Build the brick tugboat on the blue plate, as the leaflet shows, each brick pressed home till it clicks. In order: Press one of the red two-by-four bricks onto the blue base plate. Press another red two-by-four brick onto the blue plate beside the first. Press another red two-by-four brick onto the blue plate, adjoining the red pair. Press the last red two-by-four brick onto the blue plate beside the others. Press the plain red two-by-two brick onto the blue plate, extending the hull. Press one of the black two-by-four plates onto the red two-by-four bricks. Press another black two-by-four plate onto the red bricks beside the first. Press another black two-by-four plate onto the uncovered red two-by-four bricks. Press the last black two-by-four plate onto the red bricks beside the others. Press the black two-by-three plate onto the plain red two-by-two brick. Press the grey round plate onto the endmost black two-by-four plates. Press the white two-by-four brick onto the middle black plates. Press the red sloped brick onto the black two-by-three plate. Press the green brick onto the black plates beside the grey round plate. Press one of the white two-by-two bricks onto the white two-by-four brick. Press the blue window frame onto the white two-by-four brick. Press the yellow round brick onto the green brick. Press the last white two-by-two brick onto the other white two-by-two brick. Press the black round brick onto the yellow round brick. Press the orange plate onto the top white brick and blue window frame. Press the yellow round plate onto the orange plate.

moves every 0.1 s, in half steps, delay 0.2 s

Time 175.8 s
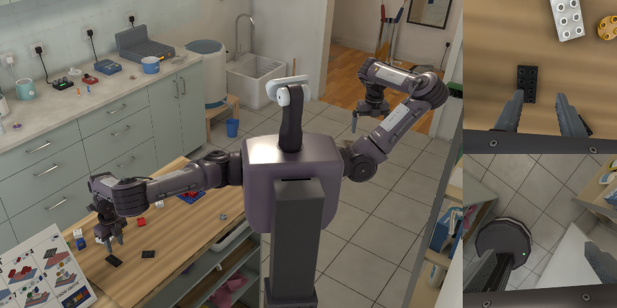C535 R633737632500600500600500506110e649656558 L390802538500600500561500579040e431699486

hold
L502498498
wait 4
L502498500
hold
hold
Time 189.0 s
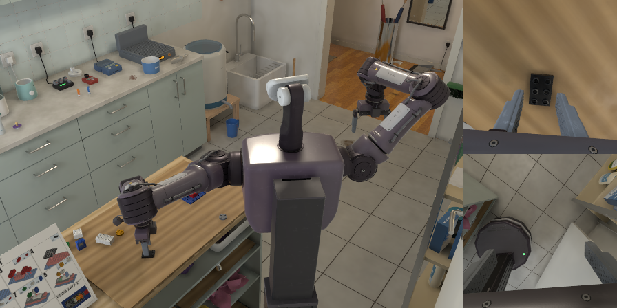C535 R633737632500600500600500506110e649656558 L419808542500600500494500600040e436701481

L502506498
hold
L500500498
hold
hold
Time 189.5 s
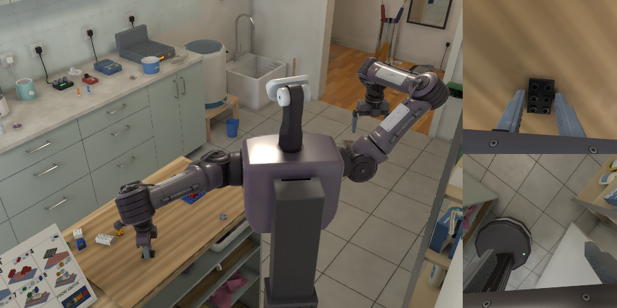C535 R633737632500600500600500506110e649656558 L419813542500600500494500600029e434703482

hold
hold
L506482510500502500500
L513466525500506500500
L527472553500516500500
L539484581500522500500e450520556
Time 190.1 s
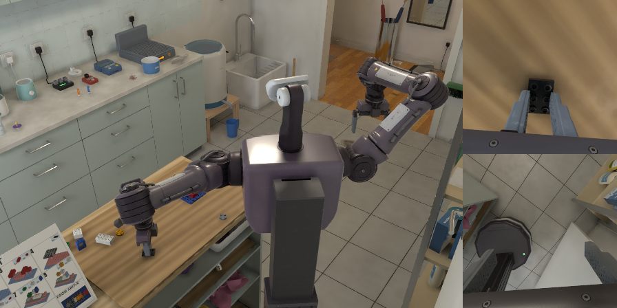C535 R633737632500600500600500506110e649656558 L420810544500600500495500600024e434703482

L545488599500526500500e439528580
L547488607500528500500e436524600
L549490608500528500500e441526614
L549488608500528500500
L549486608500528500500
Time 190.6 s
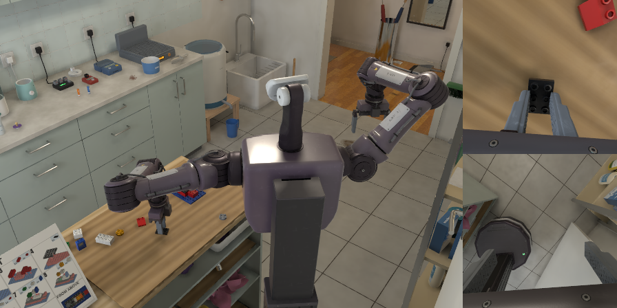C535 R633737632500600500600500506110e649656558 L431806569500600499518501598024e421707500

L549488608502528500500
L551488608502530500500
L549488608500528500500
L546488603500526500500
L545490592502524500500
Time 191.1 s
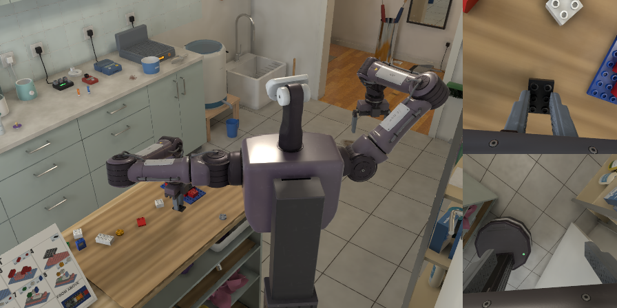C535 R633737632500600500600500506110e649656558 L445803600500600500544500590024e413712535

L536494576502522500500
L529498562502518500500e523500571
L521500544500512500500e519494552
L514500530500508500500e515502534
L509502516e508502518
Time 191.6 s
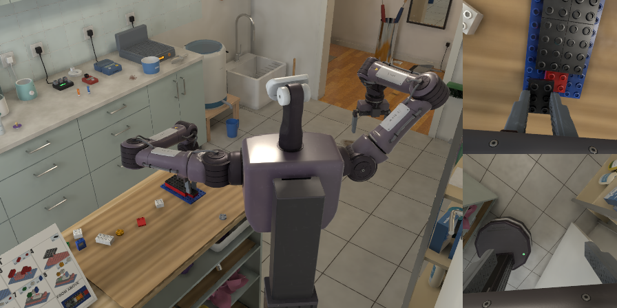C535 R633737632500600500600500506110e649656558 L455802623500600500561501579024e417714561

L505502507500502500500
hold
hold
hold
L501506496
L500512498
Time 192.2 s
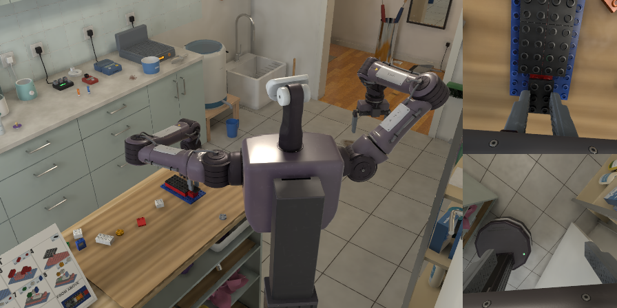C535 R633737632500600500600500506110e649656557 L456802626500600499564501577024e420713566

L500514498
L500512498
L500506500
hold
L500500502
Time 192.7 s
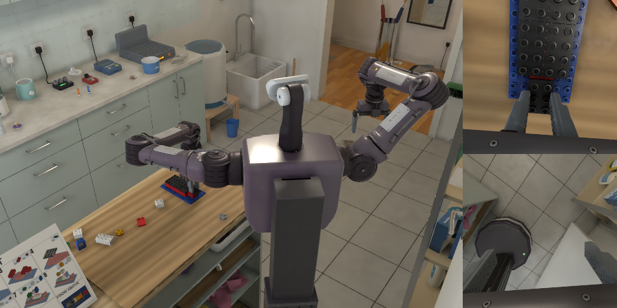C535 R633737632500600500600500506110e649656558 L456805626500600499564501577024e420714567

hold
L498500500
L497500497
L495500495
hold
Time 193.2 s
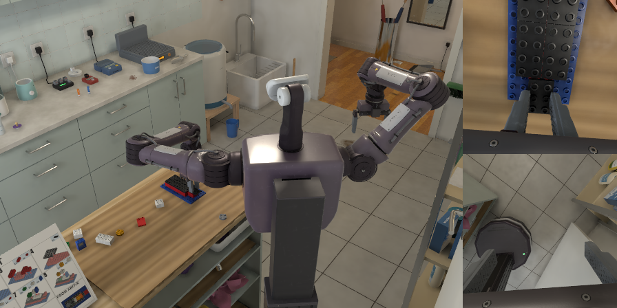C535 R633737632500600500600500506110e649656558 L456806627500600499564501577024e420715567

L501500494
L503500495
hold
L504500499
hold
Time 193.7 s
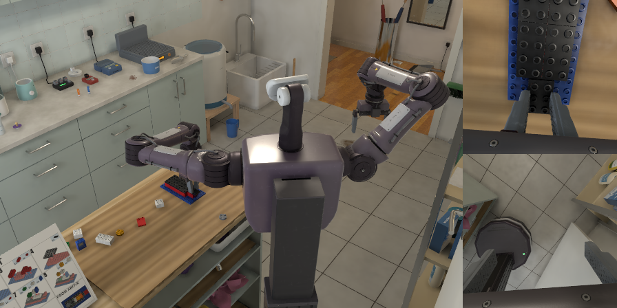C535 R633737632500600500600500506110e649656558 L456806626500600500564501577024e420715567

L502500500
L498506500
L498512500
L498518500
L498522500
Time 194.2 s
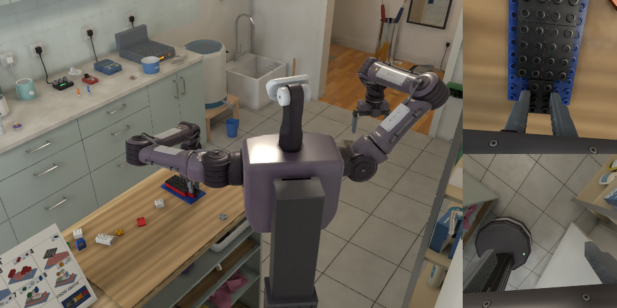C535 R633737632500600500600500506110e649656558 L456806626500600499564501577024e420715567

hold
L498520498
hold
hold
L498508498500500498510
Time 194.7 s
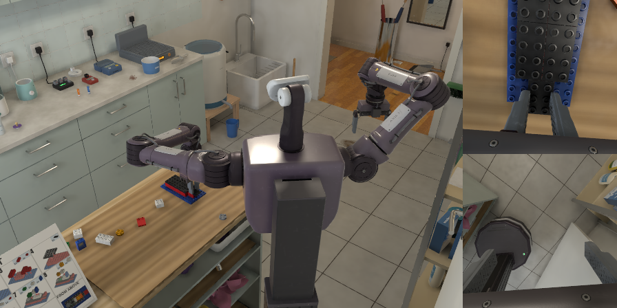C535 R633737631500600500600500506110e649656558 L456807626499600500564501577024e420715568

L501500496500500498511
L501498496
hold
hold
L501494496
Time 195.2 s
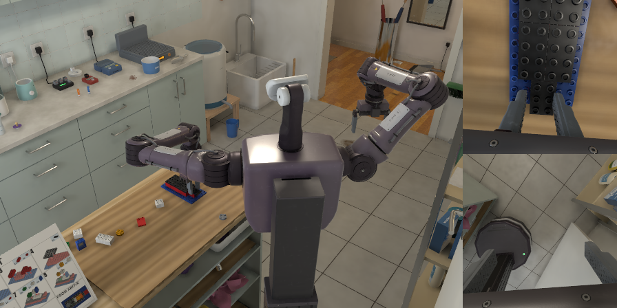C535 R633737632500600500600500506110e649656558 L456807627500600499564500577035e420715567

L503478495
L511462488502500500505e495482493
L533468464500502500500e495482493
L557484439500504500500
L571498422500504500500
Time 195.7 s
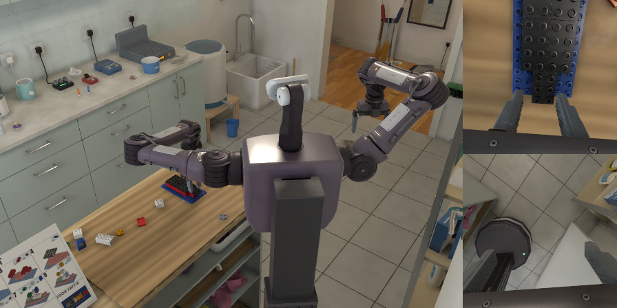C535 R633737632500600500600500506110e649656557 L457803625500600500564500577040e419713566

L576502417500504500500e503494507
L576504419500504500500e507492516
L573504424500504500500e509496525
L560506434498504500500e511494531
L545504449e512494529
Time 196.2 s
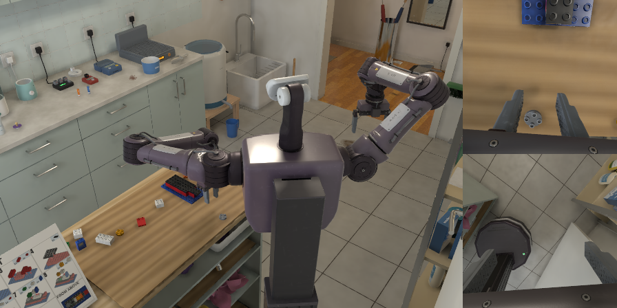C535 R633736632500600500600500506110e649656558 L476801606500600501567500575040e419712565

L531502464
L519500478500502498500
L509500488
hold
hold
